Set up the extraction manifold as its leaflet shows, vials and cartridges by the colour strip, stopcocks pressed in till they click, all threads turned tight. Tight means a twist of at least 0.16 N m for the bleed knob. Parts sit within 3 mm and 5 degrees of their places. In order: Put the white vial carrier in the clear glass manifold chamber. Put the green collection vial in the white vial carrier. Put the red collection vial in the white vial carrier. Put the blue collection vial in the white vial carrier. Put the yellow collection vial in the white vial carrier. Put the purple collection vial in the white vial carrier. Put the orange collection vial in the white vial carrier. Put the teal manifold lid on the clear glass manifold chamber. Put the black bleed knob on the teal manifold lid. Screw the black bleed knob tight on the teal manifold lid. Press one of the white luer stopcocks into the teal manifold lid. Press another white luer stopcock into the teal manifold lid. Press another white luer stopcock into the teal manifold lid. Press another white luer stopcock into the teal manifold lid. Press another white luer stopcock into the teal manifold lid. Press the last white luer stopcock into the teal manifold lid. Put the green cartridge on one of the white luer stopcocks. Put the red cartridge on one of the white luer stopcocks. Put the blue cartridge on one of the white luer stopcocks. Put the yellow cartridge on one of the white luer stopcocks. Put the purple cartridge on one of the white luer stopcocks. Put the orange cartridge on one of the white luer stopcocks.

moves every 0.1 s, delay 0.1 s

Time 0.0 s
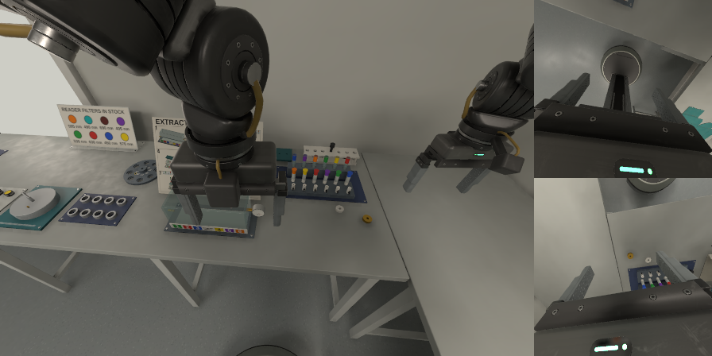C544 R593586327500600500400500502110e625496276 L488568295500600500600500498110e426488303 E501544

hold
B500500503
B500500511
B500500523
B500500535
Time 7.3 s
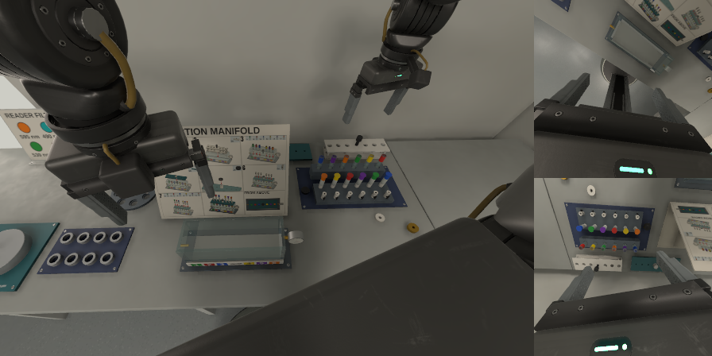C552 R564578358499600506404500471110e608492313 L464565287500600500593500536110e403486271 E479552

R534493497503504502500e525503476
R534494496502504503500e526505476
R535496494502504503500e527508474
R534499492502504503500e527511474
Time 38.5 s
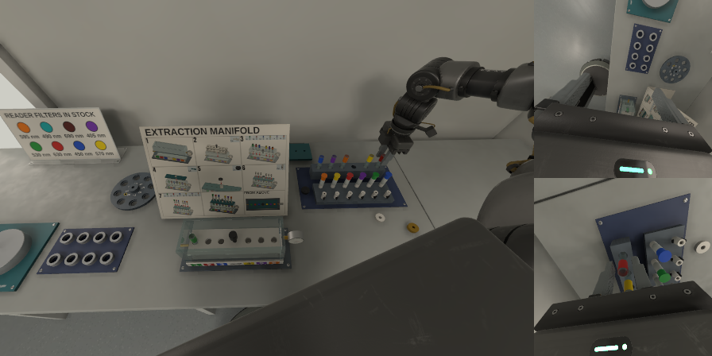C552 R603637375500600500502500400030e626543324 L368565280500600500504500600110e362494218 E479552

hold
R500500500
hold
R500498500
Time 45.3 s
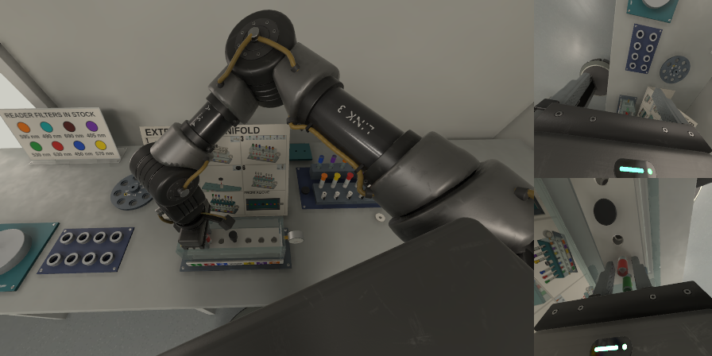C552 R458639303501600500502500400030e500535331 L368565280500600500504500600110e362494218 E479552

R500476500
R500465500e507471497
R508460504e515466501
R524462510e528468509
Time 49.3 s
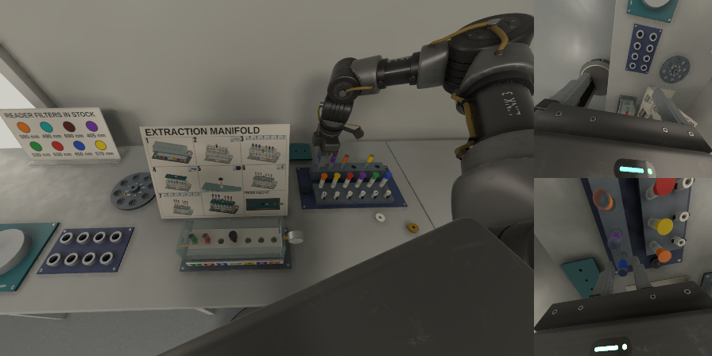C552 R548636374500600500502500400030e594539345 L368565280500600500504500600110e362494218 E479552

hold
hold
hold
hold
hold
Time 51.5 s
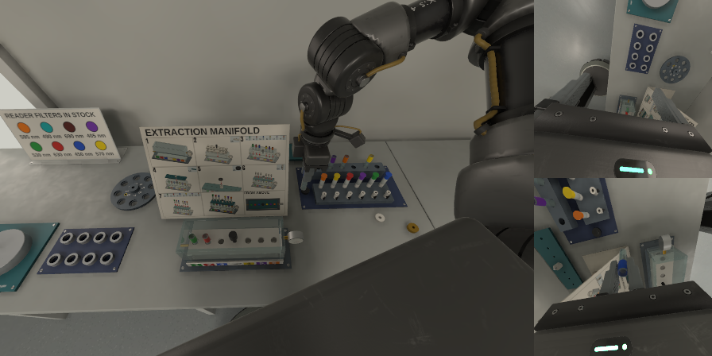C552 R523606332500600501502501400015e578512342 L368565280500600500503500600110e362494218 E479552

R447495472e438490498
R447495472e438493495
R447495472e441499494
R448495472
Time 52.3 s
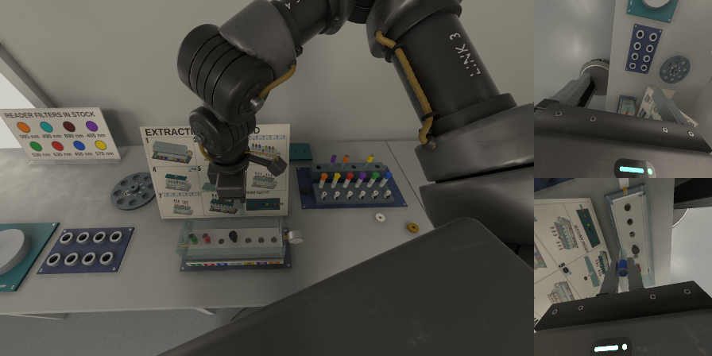C552 R481602310500600500502500400015e531508338 L368565280500600500504500600110e362494218 E479552

R469520484e463514489
R485521492
R496515498
hold
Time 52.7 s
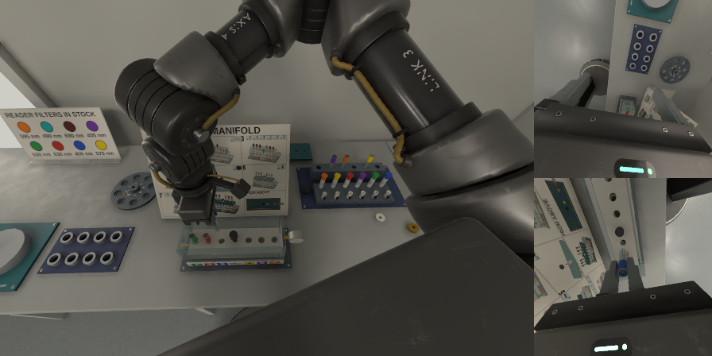C552 R468609303500600500502500400015e516513333 L368565280500600500504500600110e362494218 E479552

hold
hold
hold
R500509501
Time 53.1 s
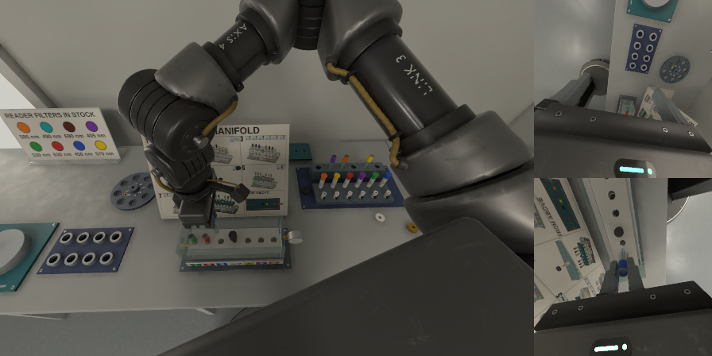C552 R468610303499600500502500400015e514514334 L368565280500600500504500600110e362494218 E479552

R501519501
R501531501
R500537500
R500534500
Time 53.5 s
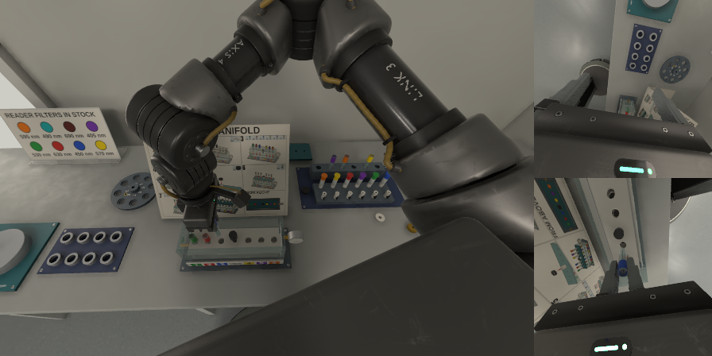C552 R468617303500600500502500400015e513519335 L368565280500600500504500600110e362494218 E479552

R500525500
R500520500e494513500
R500521499
R501523499
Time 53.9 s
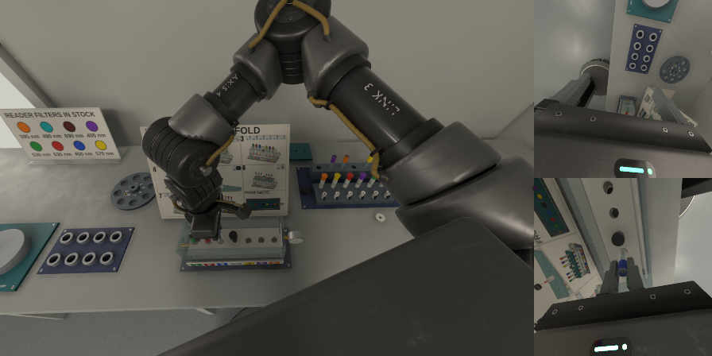C552 R468628303500600500502500400015e510528336 L368565280500600500504500600110e362494218 E479552

R500523499
R500519500
R500514500
R501507500
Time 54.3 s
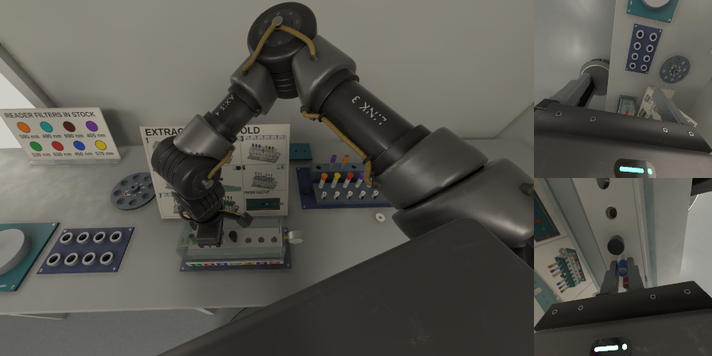C552 R468637303500600500502500400015e507535336 L368565280500600500504500600110e362494218 E479552

hold
hold
hold
R500501500500500500515
hold
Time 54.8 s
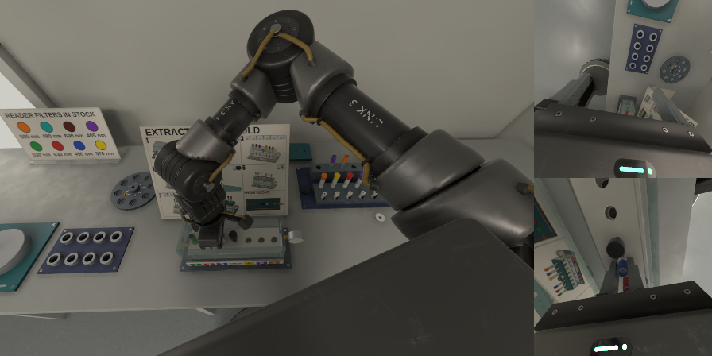C552 R468639303499600500502500400015e507536337 L368565280500600500504500600110e362494218 E479552

hold
hold
hold
hold
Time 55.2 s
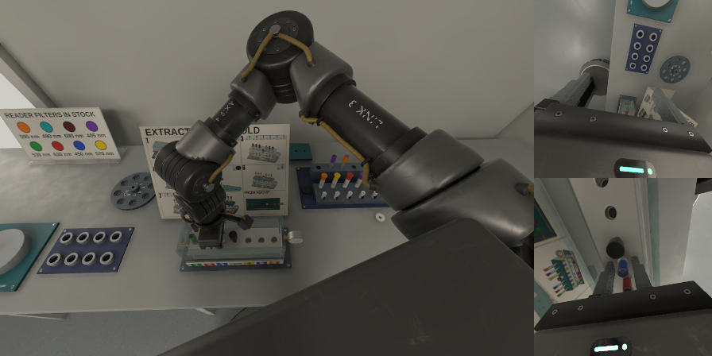C552 R468639303499600500502500400030e507537337 L368565280500600500504500600110e362494218 E479552

R501498499
R501492500
R500483500
R500470500
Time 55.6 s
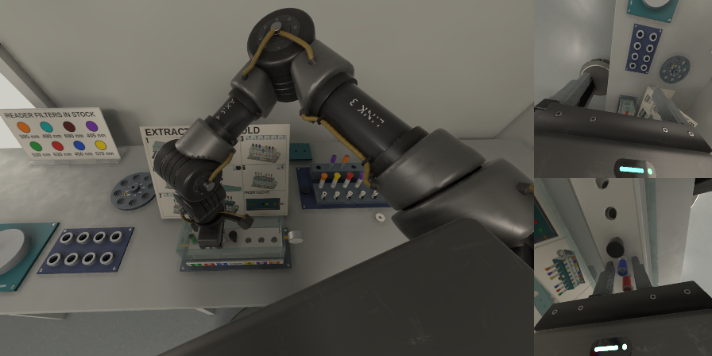C552 R468637303499600500502500400030e507536337 L368565280500600500504500600110e362494218 E479552

R503463501
R519467508e523470505
R537478515
R551489521
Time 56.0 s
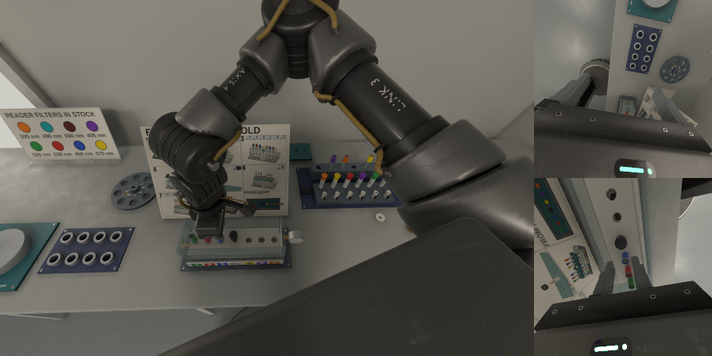C552 R472625305499600500502501400030e513526337 L368565280500600500504500600110e362494219 E479552

R556497523
R557500524
R556500523500500499500e557497515
R556500523e560497512
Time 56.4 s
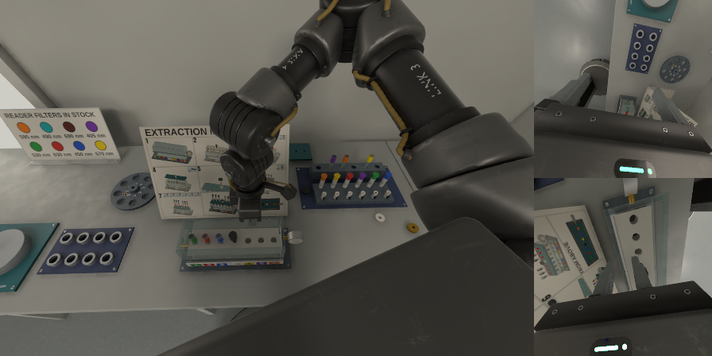C552 R493623313499600500502500400030e532523345 L368565279500600500504500600110e362494218 E479552

R555500522e563499509
R555500522e565501505
R556500523
R556500524
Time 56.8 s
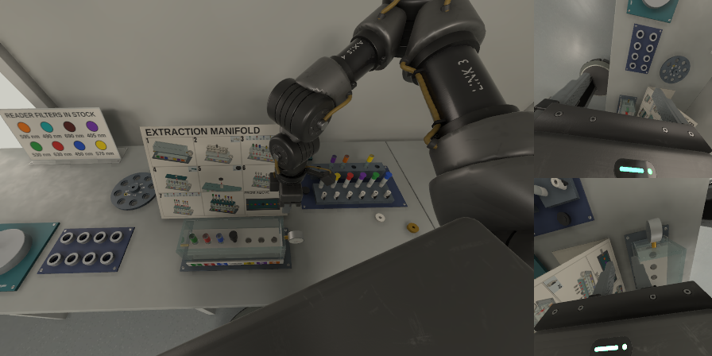C552 R515623322499600500502500400030e558523349 L368565280500600500504500600110e362494218 E479552

R555500525
R553500527
R552500530e566507480
R550500534e559506477
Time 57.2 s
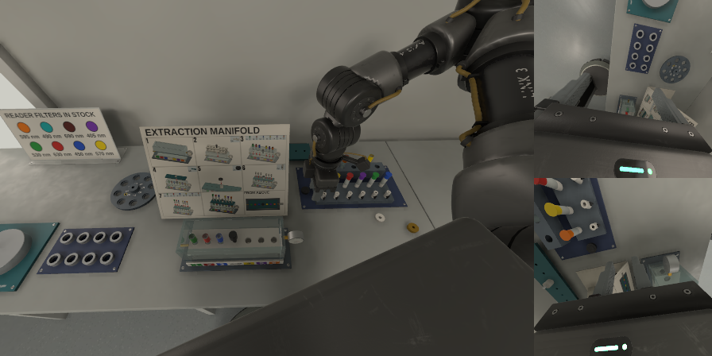C552 R537623332499600500502500400030e586526345 L368565280500600500504500600110e362494218 E479552

R548501536
R547500537
R547500537
R547500537
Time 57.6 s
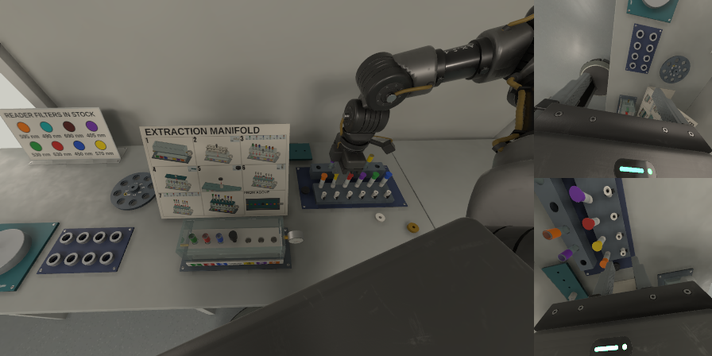C552 R556623346499600500502500400030e608529336 L368565280500600500504500600110e362494218 E479552

R547500537e524507483
R547500538e520504485
R547500538
R547501538
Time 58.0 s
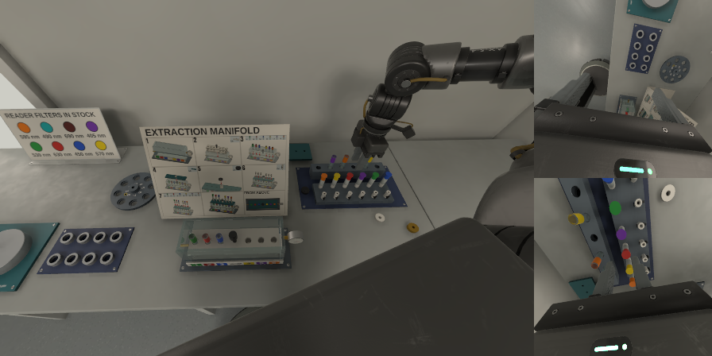C552 R574624361499600500502500400030e620533328 L368565280500600500504500600110e362494218 E479552

R545502537
R535506529
R523509520
R510507510
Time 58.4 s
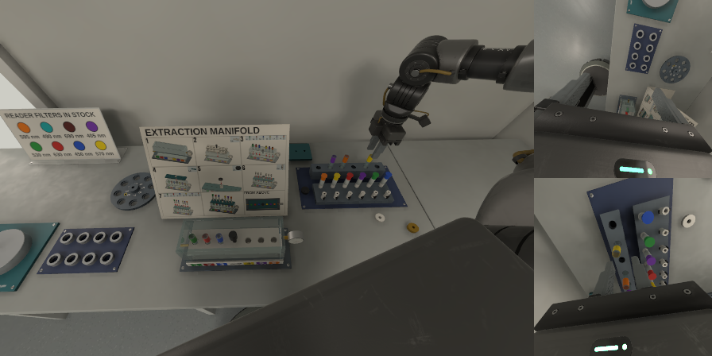C552 R590625373499600500502500400030e623535326 L368565280500600500504500600110e362494218 E479552

hold
hold
hold
hold
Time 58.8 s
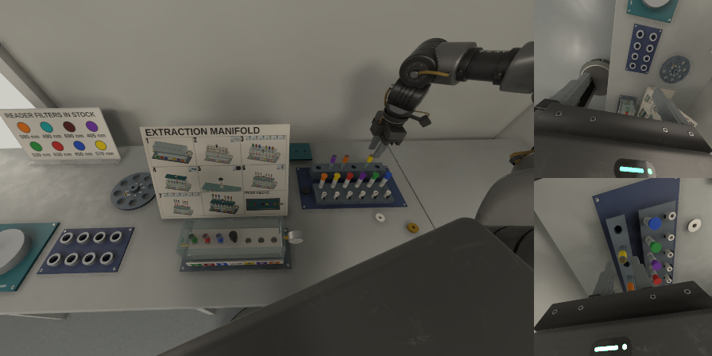C552 R592626375500600500502500400030e623536326 L368565280500600500504500600110e362494218 E479552

hold
R500505500
R500511500
R500517500
R500520500
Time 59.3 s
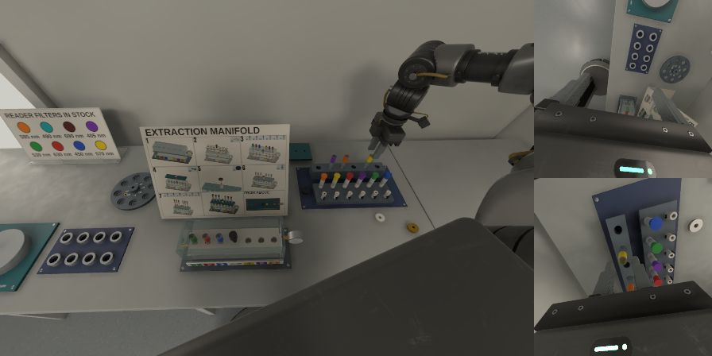C552 R592628375500600500502500400030e622537327 L368565280500600500504500600110e362494218 E479552

R500519500e499513503
R501516500e500512502
R501509500e500508501
Re500502500
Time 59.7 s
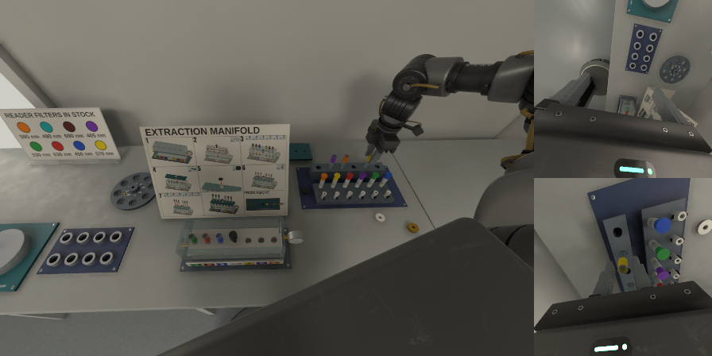C552 R592636375500600500502500400030e622541328 L368565280500600500504500600110e362494218 E479552

R499500500
R499499500500500500482
hold
hold
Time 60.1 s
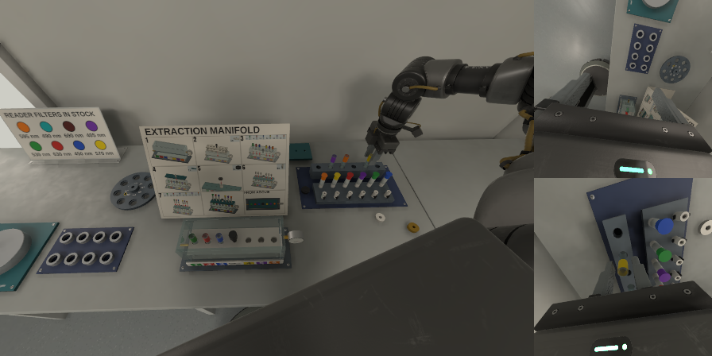C552 R592636375500600500502500400030e622541328 L368564280500600500504500600110e362493218 E479552

hold
R500493500
R500479500
R497462498500500500496
